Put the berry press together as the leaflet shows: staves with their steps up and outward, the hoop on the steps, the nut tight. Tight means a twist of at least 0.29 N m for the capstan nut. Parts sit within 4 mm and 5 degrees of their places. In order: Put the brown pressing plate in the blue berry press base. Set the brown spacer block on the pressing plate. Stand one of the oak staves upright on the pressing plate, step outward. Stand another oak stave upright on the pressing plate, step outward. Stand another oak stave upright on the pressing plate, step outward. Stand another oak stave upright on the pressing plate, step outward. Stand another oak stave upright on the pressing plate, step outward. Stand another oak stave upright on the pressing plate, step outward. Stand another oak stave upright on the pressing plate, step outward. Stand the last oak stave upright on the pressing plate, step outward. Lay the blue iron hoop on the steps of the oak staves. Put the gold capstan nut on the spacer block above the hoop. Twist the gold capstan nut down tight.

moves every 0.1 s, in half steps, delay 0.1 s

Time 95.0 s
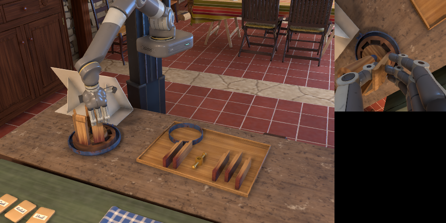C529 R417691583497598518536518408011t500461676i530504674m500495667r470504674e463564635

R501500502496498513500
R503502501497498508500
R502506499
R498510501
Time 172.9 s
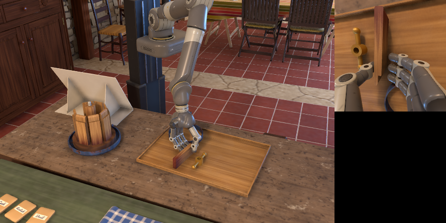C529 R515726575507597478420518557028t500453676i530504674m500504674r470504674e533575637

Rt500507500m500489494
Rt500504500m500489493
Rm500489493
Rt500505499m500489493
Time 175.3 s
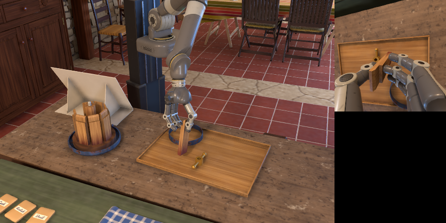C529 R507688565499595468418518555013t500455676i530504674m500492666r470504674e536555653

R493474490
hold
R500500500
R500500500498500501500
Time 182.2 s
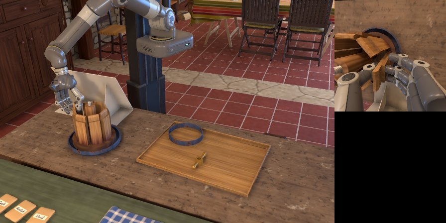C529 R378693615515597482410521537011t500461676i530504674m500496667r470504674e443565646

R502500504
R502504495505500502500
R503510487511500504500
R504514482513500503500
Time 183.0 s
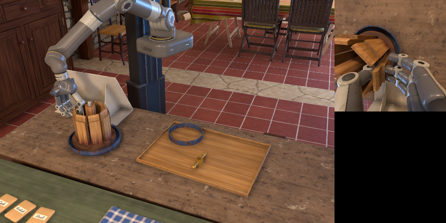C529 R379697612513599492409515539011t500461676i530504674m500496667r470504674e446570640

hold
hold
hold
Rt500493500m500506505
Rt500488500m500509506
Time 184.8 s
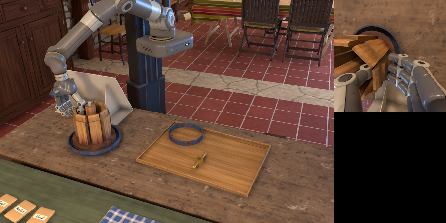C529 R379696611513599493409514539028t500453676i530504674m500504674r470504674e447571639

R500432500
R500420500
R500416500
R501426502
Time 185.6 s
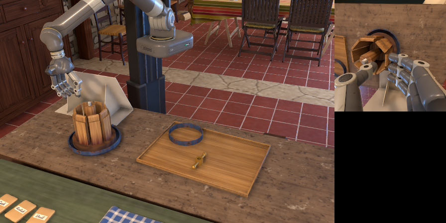C529 R380670611513599493409514540028t500453676i530504674m500504674r470504674e453557645

hold
Ri500501500m500501500r500501500
Rt500489502i500516506m500517506r500517506
Rt500464499i500548508m500548508r500555509
Rt500441489i500588499m500588499r500581502
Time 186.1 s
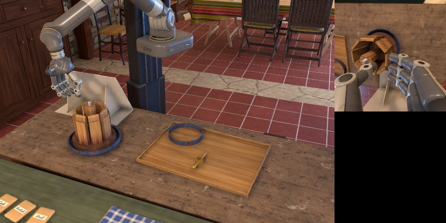C529 R380670611513599493409514539039t500449677i530511677m500511677r470511677e453557645

Rt500439481i500589488m500589488r500593485
Rt500455479i500569479m500569479r500561481
Rt500475485i500536483m500536483r500535484
Ri500519488m500519488r500518488
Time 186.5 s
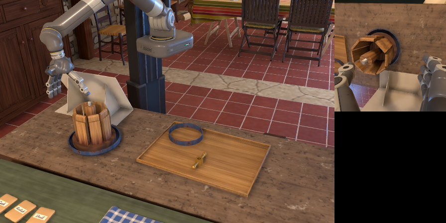C529 R380670611513599494409514539152t500388662i530606669m500606669r470605669e453557645

Rt500494496i500509494m500509494
hold
R504492500500498500500t500509508i500488507m500488507r500490507
R513476500501496502500r500488508
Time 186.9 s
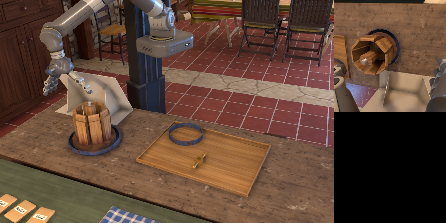C529 R380670611513599493409514539152t500381657i530618661m500618661r470617661e453557645

R530464501499492503500i500489507m500489507
R553464498499488503500
R575472498499486503500
R597488498502486504500
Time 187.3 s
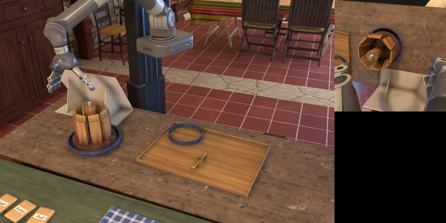C529 R388663611511599493406513533152t500391666i530606668m500606668r470606668e463547649

R613498497502486504500
R622506497502484504500
R622512497501484502500
R620516498501484502500
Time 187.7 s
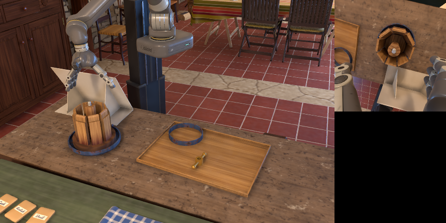C529 R410663611509599495403510523152t500392666i530606669m500606668r470606669e476540653

R618520499502484504500
R620524498502484504500
R619528496501486502500
R617530497501486502500
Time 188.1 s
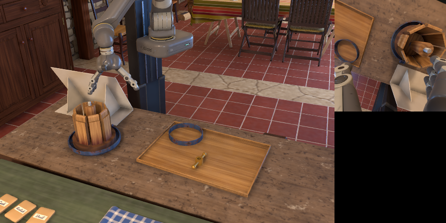C529 R439668611506600496401507510152t500392666i530606669m500606668r470606669e493533660

R614534499501484502500
R614538499501484502500
R615540498501484502500
R613542497501484502500
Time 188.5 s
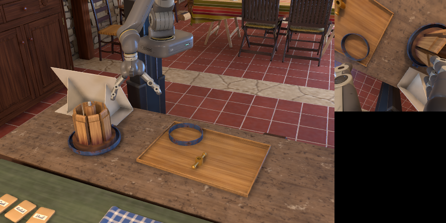C529 R465677611505600497400505498152t500392666i530606669m500606668r470606669e504533662

R611546498501484502500
R609552499502484504500
R606556498502486504500
R604560497501486502500
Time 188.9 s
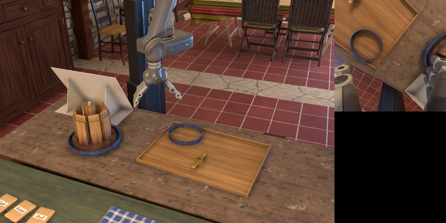C529 R489687611502600499401502486152t500392666i530606669m500606668r470606669e517538660

R597564498500486500500
R589568500498486501500
R578570499498488501500
R560568499500490500500
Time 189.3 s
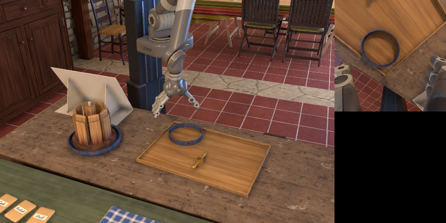C529 R510702611500600500403500476152t500392666i530606669m500606668r470606669e528548654

R538560499500494500500
R518552500
R506536499
R502516499
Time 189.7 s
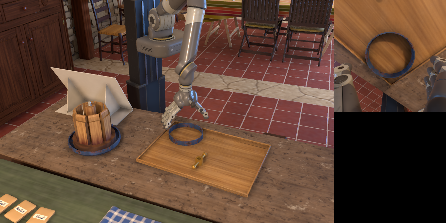C529 R517714611499600500404500472152t500392666i530606669m500606668r470606669e532555649

hold
hold
R500510500
R500524500
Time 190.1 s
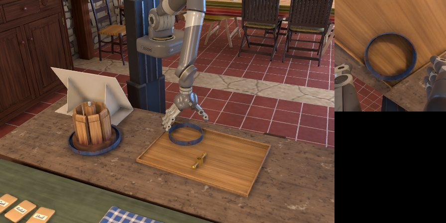C529 R517716610500600500404500472152t500392666i530606669m500606668r470606669e531557647

R499532498
R498534496
R500534500
R500532500
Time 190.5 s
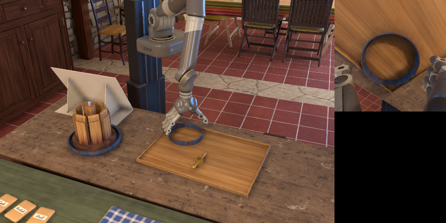C529 R517723610500600500404500472152t500392666i530606669m500606668r470606669e530563643

R500526500
R500518500
R500510500
R500502500
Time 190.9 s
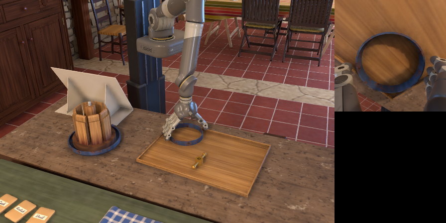C529 R517728610500600500404500472152t500392666i530606669m500606668r470606669e529566640

hold
hold
Rt500507504i500495503m500495503r500495503
Rt500514509i500487508m500488508r500487508
Rm500488508r500487508
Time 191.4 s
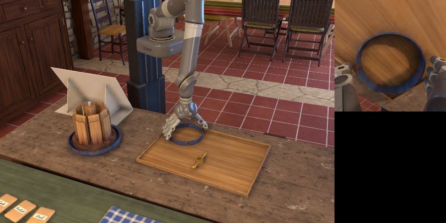C529 R517729610500600500404500472152t500394668i530604670m500604670r470604670e528566640

Rt500511507i500489507m500489507r500489507
Rt500501501i500489504m500500499r500489504
Rt500506503i500501500m500495502r500500499
Rt500515506i500498501m500490504r500498501
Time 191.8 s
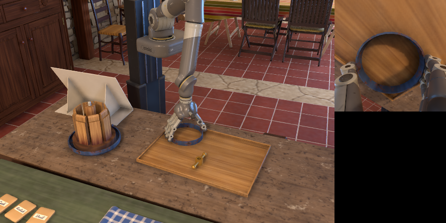C529 R517728610500600500404500472152t500400672i530592677m500598674r470592677e528566640

Rt500525510i500495502m500486506r500495502
R500500500t500526509i500490503m500485506r500491503
R497492499t500525509i500488504m500482507r500489504
R497478499i500489504
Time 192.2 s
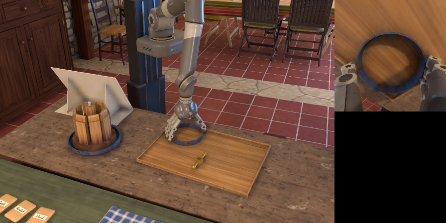C529 R517728610500600500404500472152t500404674i530593676m500598674r470593676e528566640

R496458502r500489504
R490444503
R475430499
R458424496
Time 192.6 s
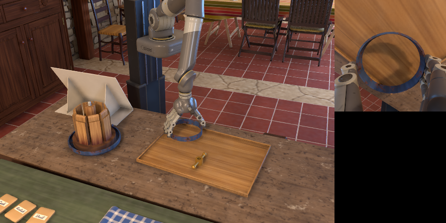C529 R515719610500600500404500472152t500403674i530593676m500598674r470593676e528557646

R437424496
R420426497
R409430496
R403432495
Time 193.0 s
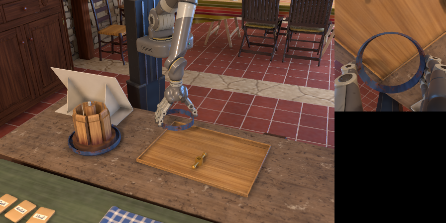C529 R501702609500600500404500472152t500403674i530593676m500598674r470593676e519545652

R402432496
R400432497t500523508m500481507
R400432497
R402432496
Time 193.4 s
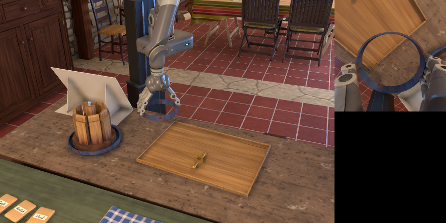C529 R479688608501600500404500472152t500403674i530593676m500598674r470592676e509537657

R402434496501500502500
R401436494
R399442495
R394452495
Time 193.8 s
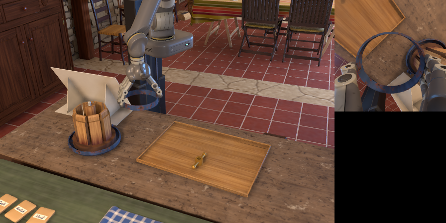C529 R457673607500600500404500472152t500403673i530592676m500598674r470592676e499533661

R390464495
R387476494
R386484495
R384490496
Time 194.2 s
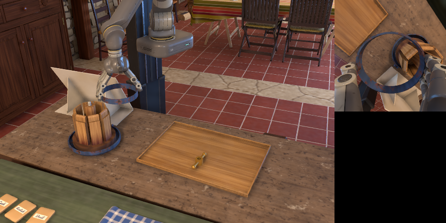C529 R433667606500600500404500472152t500403673i530592676m500598674r470592676e488536656

R391500497
R403508497
R422520496
R441530498498500501500
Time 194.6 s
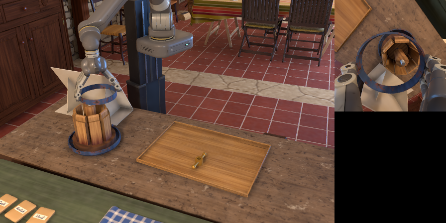C529 R410668605500600501404500472152t500403673i530592676m500598674r470592676e475543649

R464538500
R479538499
R493534499
R498524501t500522508m500481507
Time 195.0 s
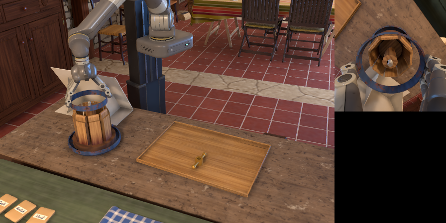C529 R403675604501600501404501472152t500403673i530592676m500598674r470592676e470548646

R503512501
hold
hold
hold
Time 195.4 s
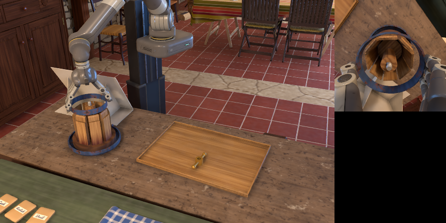C529 R402679604500600500404500472152t500403673i530592677m500597674r470592676e469550644

R501502502
R503506501
R504512500502500499500
R504514500
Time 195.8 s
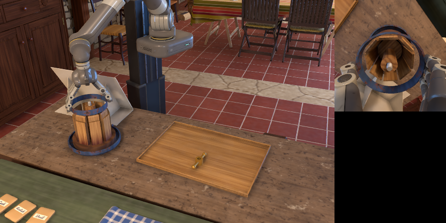C529 R403680604500600500404500472152t500403673i530592677m500597674r470592676e469551644

R502516499
R500516500
R501516502
R501516502
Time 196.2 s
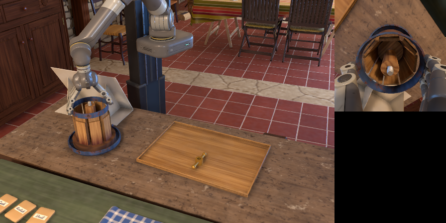C529 R403684604500600501404501472152t500403673i530592677m500597674r470592676e468553642

R501516502i500491503m500480508r500490504
R500514500
R500512500
R500508500
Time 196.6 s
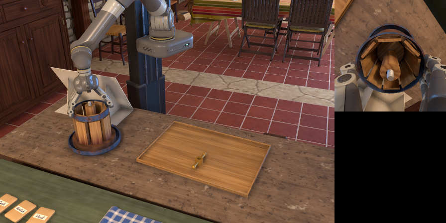C529 R403688604500600501404501472152t500402673i530592677m500597674r470592677e467555641

hold
hold
R501500502t500517507i500494503m500485506r500493503
Rt500505503i500498501m500495502r500498501
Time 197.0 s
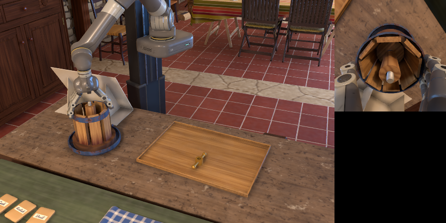C529 R403689604500600501404500472152t500402673i530592677m500597674r470592677e467555641

Rt500499500i500501500m500501500r500501500
Rt500498499i500502500m500502499r500502500
Rt500498498i500503499m500503498r500503499
R500498500t500497497i500504498m500504497r500504498
R500488500t500489491i500513491m500511491r500513491
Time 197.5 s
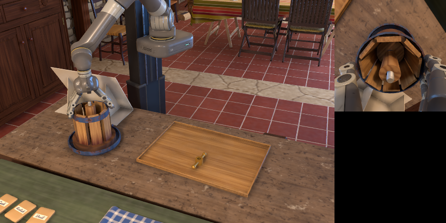C529 R403689604500600501404500472152t500400671i530595676m500600673r470595676e467555641

R499476498t500491493m500509493
R500458500t500494495i500509493m500504496r500509493
R498442501t500498499i500503497m500499500
R498428501m500498501r500501499
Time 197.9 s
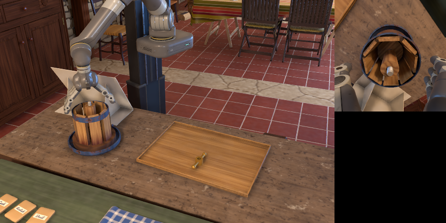C529 R403680604500600501404500472152t500391665i530606668m500607667r470606668e469550644

R500422500
R500430500
R500444500
R499468498
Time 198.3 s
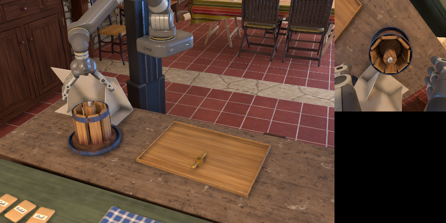C529 R403665604500600500404500472152t500391665i530606667m500606667r470607667e473544650

hold
hold
hold
R501500502
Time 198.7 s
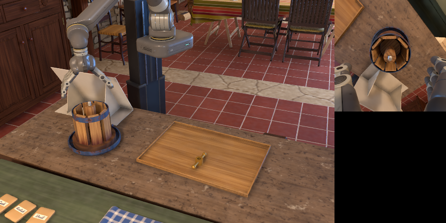C529 R403664604500600501404501472152t500391665i530606667m500606667r470607667e473543650

Rt500503502i500503499m500498502r500503499
Rt500508506i500508497m500493506r500509496
Rt500513509i500511495m500488509r500510495
Rt500514509i500513492m500486509r500513492
